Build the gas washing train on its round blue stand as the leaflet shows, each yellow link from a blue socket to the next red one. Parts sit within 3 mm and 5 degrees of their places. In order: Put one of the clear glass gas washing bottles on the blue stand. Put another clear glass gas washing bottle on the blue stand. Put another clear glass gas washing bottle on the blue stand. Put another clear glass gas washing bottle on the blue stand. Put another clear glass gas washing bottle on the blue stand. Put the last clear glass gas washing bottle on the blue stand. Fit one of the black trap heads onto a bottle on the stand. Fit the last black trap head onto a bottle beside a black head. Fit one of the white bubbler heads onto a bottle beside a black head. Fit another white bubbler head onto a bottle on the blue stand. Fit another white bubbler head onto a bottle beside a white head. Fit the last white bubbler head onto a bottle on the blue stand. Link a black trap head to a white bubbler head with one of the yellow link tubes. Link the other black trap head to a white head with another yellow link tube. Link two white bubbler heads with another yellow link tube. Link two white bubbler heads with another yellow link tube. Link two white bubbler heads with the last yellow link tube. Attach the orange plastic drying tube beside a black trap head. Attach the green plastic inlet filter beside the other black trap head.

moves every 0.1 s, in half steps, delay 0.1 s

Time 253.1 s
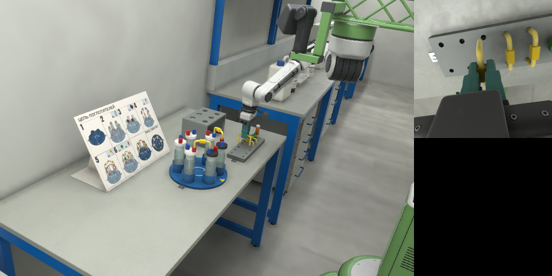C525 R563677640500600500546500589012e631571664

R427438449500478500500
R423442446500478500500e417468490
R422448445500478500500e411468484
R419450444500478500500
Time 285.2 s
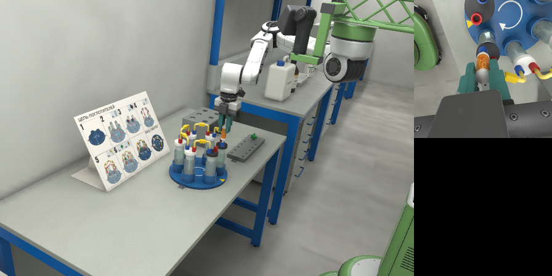C525 R532645579500600500412500547020e576557646

hold
hold
R500502500500500500516
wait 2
R500500500
R500496500
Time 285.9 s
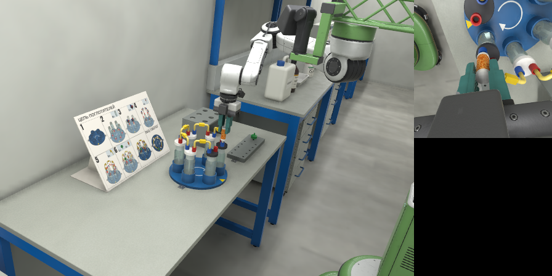C525 R531646579500600500412500547020e576557646

R500488500500500500521
R501466502
R503446505
R513454522e530462515
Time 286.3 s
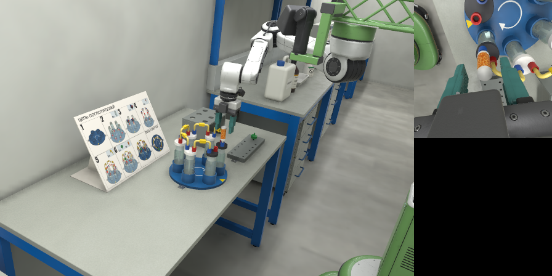C525 R531644579500600500412500547049e577555646

R528480546e548476527
R541512572e570494541
R548532586e583510545
R550542592e589516543
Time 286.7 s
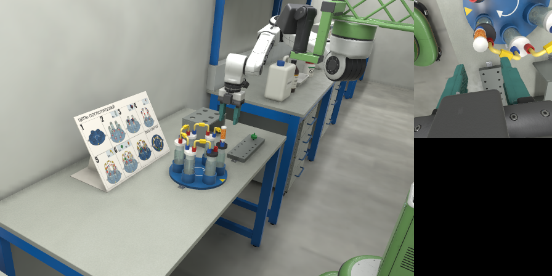C525 R535637585500600500412500547050e586550651

R551546594e590518537
R552548591e593518535
R550548592e591518529
R550548592e585516521
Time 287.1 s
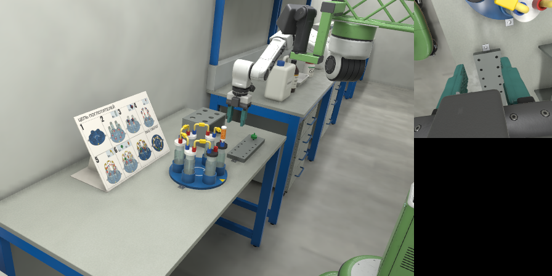C525 R547648607500600500412500547050e605554660

R550548592e582514516
R550546592e576512510
R550546592e573512507
R552546591e568514503
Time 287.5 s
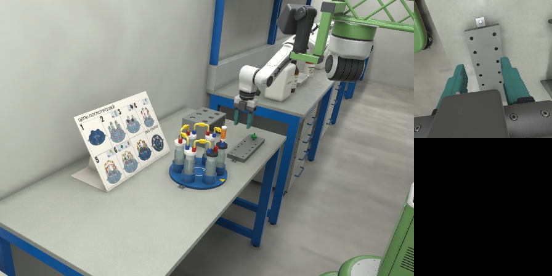C525 R555656624500600500412500547050e622557663

R550546589e564516501
R549546590e556512500
R550548592e548512498
R550546592e549520497
